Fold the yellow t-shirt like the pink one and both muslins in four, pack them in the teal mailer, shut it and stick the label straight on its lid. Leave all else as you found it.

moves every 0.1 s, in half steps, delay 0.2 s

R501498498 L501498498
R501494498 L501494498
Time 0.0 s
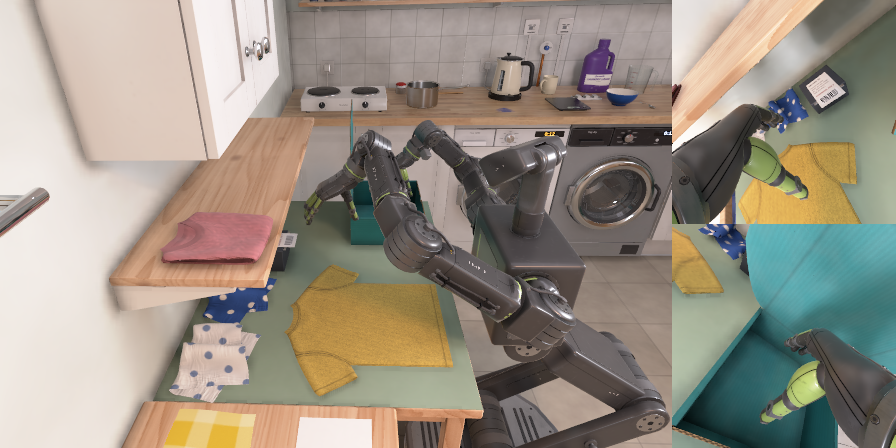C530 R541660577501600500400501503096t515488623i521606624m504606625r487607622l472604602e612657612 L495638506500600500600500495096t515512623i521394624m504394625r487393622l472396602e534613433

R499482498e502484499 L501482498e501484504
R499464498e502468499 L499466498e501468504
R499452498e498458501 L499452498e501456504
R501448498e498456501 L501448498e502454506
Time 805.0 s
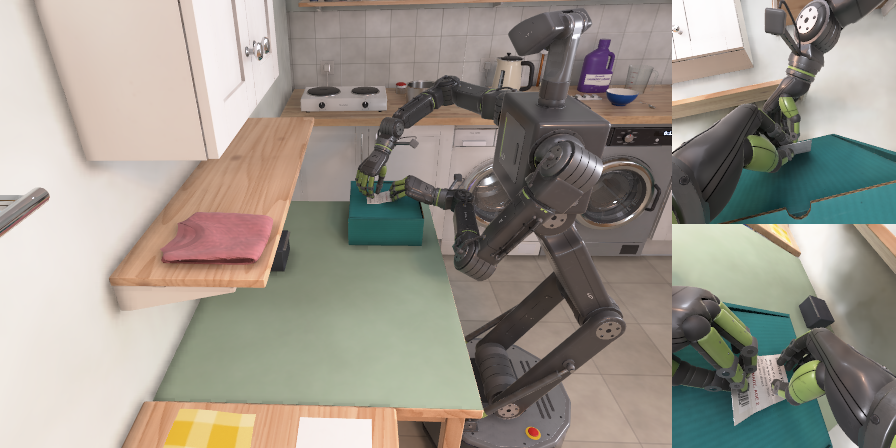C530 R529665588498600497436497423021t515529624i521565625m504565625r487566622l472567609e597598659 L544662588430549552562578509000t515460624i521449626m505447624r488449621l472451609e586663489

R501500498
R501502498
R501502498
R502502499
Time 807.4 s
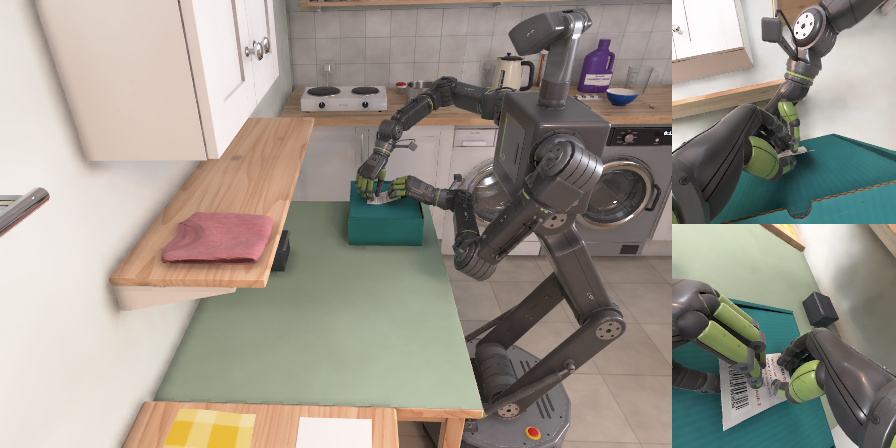C530 R528667588500600500436501423021t515529625i521565625m504565625r487566622l472567609e595599658 L544662588430549552562578509020t514472624i521436626m505438625r488437621l472436609e586663489

L522496496t502500500
L522494496t502499501
Rt499500499 L519494495
R502502499502500499500 L519494495t502498501
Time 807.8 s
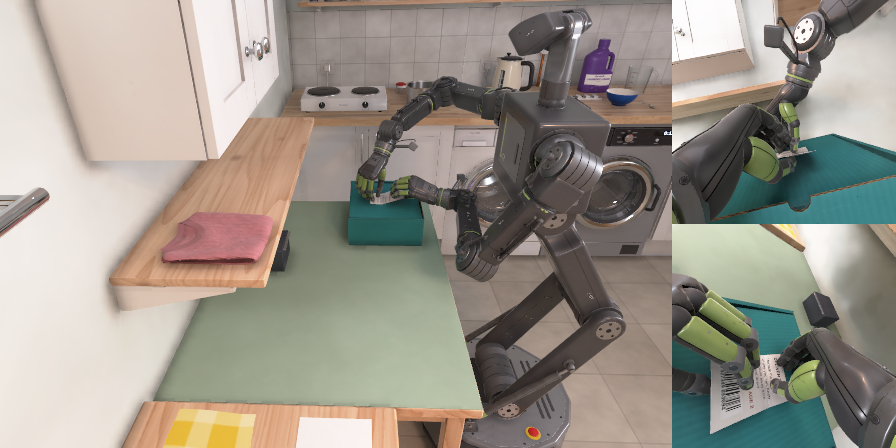C530 R529667588500600500436500423020t517529625i521564625m504565625r487566622l472567609e595599658 L547661588430549552562578509020t514473623i521437625m504437625r488437621l472435609e587664489

Rt498500499i500502501 L517494495
Rt499500500 L514496496t502498500
Ri500504502 L508496498
Ri500503501
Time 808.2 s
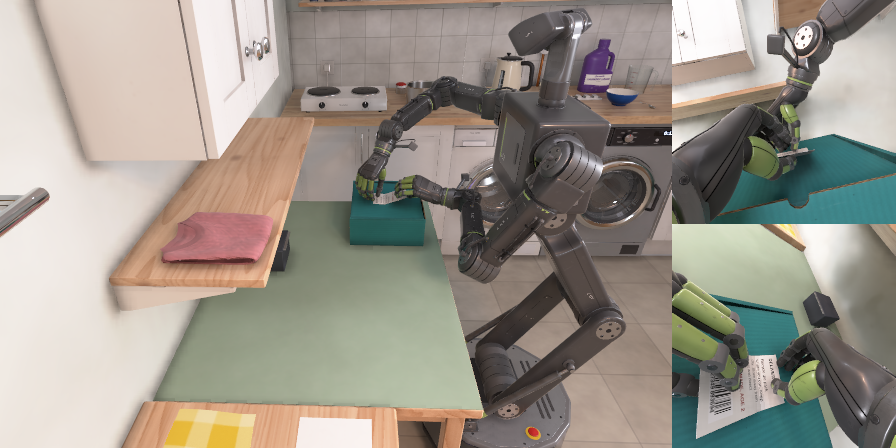C530 R529667588501600501436501423019t516529624i521563625m504564625r487566622l472567609e595599658 L550661587430549552561578509018t515471625i521438625m504437625r488437621l472435609e589665488

hold
hold
hold
R502500499500500500500 Lt500499500
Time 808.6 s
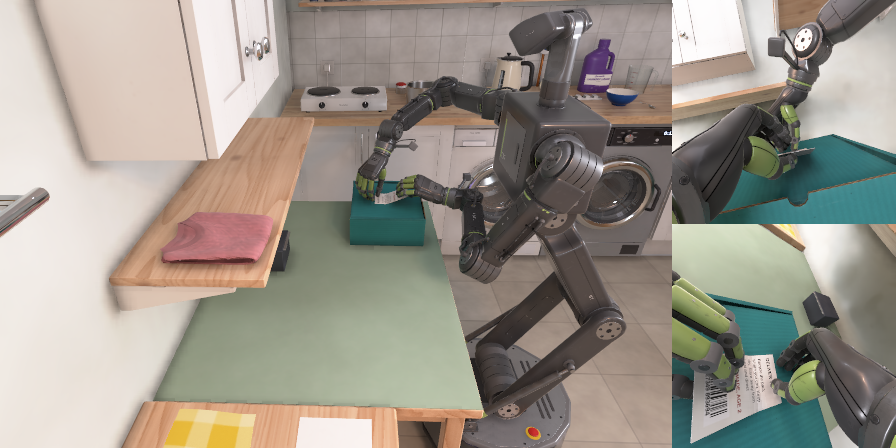C530 R529667588500600501436501423020t515529624i521564626m504565625r487566622l472567609e595599658 L551661587430549552562578509017t516470625i521438625m504437625r488437621l472435609e589665488

R504498499498500501500
R504494499499502502500i501503500 Lt499500499
R506492498499502502500i501503500
R512492499i500500499
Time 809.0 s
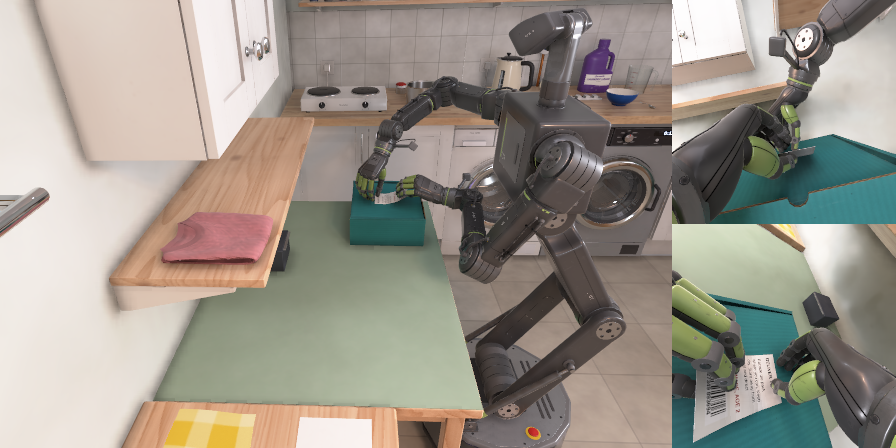C530 R529667588500600500436500423021t515529624i521564626m504565625r487566622l472567609e596599658 L551661587430549552562578509017t516469625i521438625m504437625r488437621l472435609e589665488

R518496499i499498500 Lt498500500
R520498499
R520498499i500499500
R515500500
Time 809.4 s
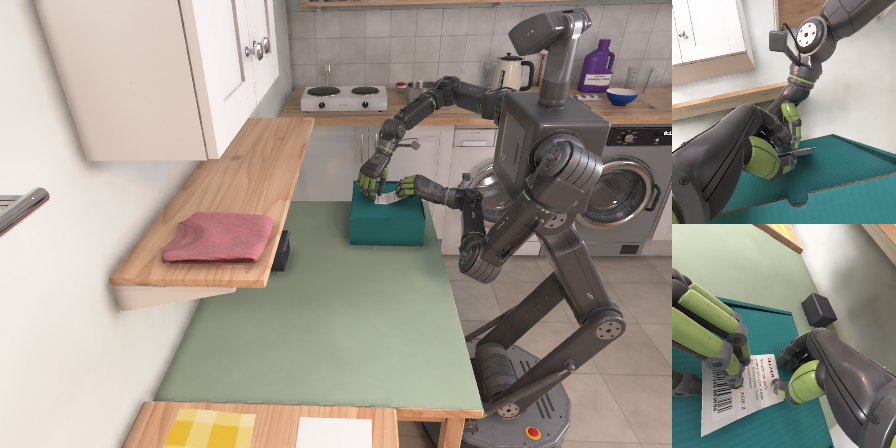C530 R531666588499600499435499424021t515529624i521566625m504565625r487566622l472567609e598598659 L551661587430549552562578509017t516470624i521438625m504437625r488437621l472435609e589665488

R508502498
R503504497
R503504497
hold
